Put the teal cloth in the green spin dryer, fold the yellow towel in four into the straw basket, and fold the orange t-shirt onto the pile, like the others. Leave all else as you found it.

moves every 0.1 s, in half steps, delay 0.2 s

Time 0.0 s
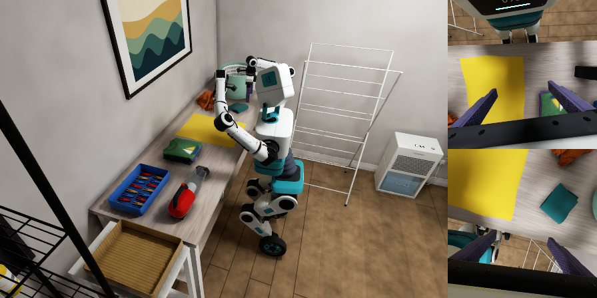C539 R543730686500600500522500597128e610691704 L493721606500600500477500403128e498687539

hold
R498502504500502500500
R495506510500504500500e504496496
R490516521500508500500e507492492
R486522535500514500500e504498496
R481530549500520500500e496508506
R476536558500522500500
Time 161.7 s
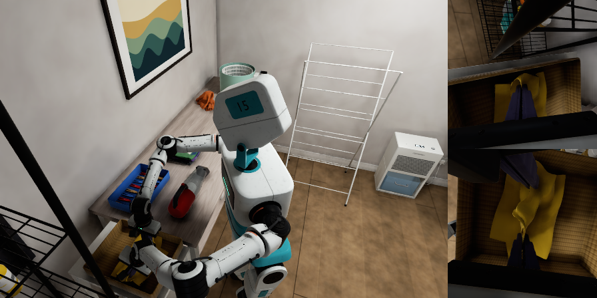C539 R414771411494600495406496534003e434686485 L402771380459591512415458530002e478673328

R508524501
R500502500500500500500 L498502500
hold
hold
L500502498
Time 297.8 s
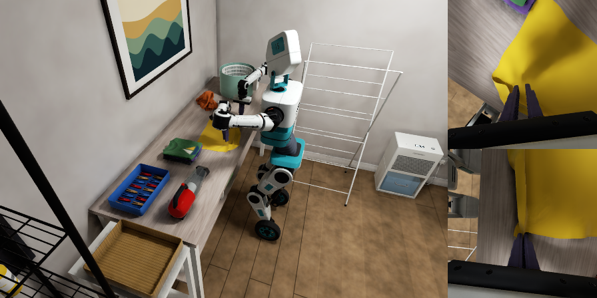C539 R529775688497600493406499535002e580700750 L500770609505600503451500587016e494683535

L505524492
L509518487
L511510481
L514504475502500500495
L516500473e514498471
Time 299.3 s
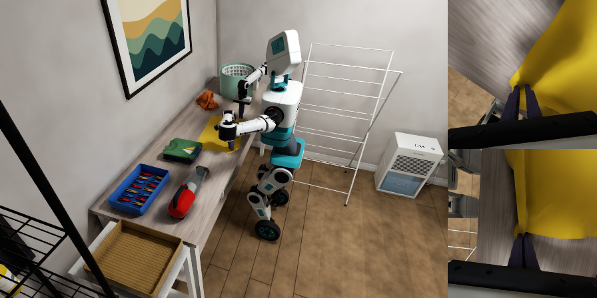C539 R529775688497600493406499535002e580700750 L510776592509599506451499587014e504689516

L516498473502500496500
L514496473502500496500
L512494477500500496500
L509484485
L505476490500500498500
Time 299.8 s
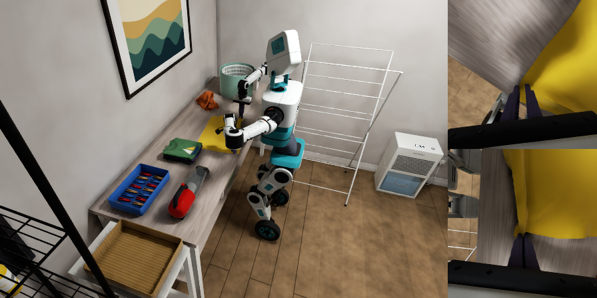C539 R529775688497600493406499535002e580700750 L514775585513599508452499587014e512693506

L500474494
L500478494
L500488496
L500496498
hold
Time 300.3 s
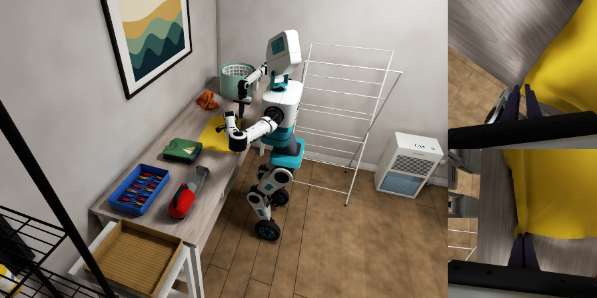C539 R529775688497600493406499535002e580700750 L515770583513599508452499587014e515693503

hold
R500502500502500498500
R500504498504500498500
R500506498504498498500
R500506498504498496500
R500506500504500496500
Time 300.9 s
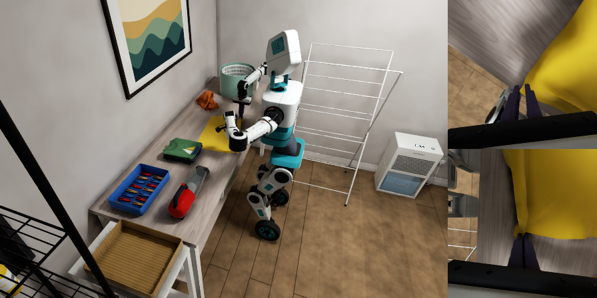C539 R529775688498600495406500535002e578700749 L515770583513599508452500587014e515693503

R500508498506500498500
R500506498
R500504498504498498500
R500504500
hold
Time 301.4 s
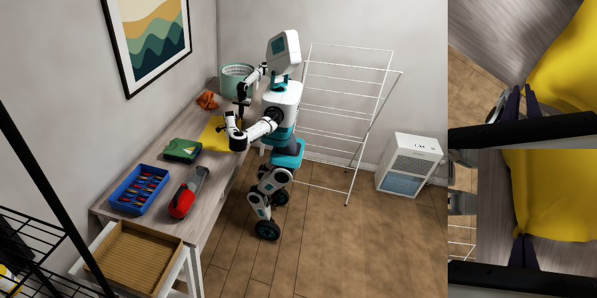C539 R529777688500600500406500534002e574700747 L515770583513599508452500587014e515693503

hold
hold
R500504500
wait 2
R502504498500500500514
R508504499500500500509
R512504497500500500520
R514504497
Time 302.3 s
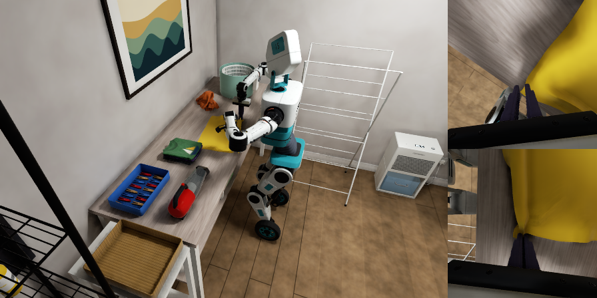C539 R530777687500600500406500534002e574700747 L515770583513599508452500587014e515693503

R514504495500500498531
R512502495
R512500495500500500511
R512500497
R512500497500500500511
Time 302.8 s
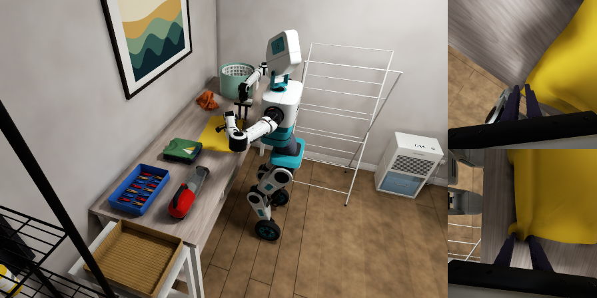C539 R533777686500600500406500534044e575700748 L515770583513599508451500587014e515693503

R512500497
R510500497
hold
hold
hold
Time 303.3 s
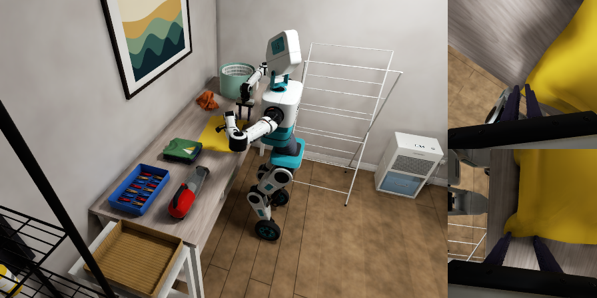C539 R536777685500600500406500534055e576700748 L515770583513599508451500587014e515693503

R500486500500494500500 L500496504500496500511
R500472498500488500497 L501494508500492500518
R500472496500484500500 L501494510498494500500
R503480492500480498500 L503498508498496500522
R503490490498478498508 L503502508
R503496492498480500500 L503504508502498500507
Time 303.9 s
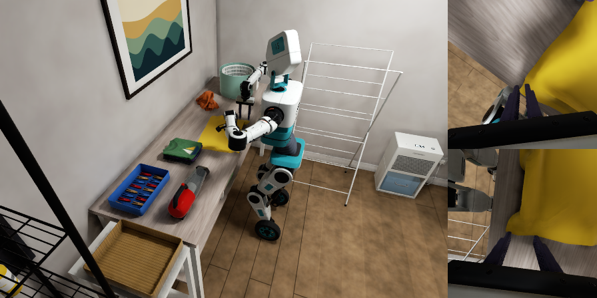C539 R536772685500600500403500523052e576698748 L515769585513599508448500585033e513691505

R505498492500480500500 L503504508
R505498490500480500500 L503504508500500500504
R503498490500480500500 L503504508
R503500492500480500497 L503502508500500500503
R505500490500480500500 L503502508
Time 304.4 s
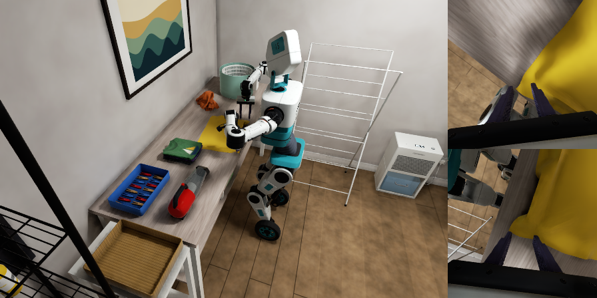C539 R537771682500600500400501505053e574698747 L516770587513599508447500585044e511691507

R505498490500480500507 L503504508500500500503
R503498492500482500500 L504504506
R500500494500484500500 L504504504
R500500496 L502502502
hold
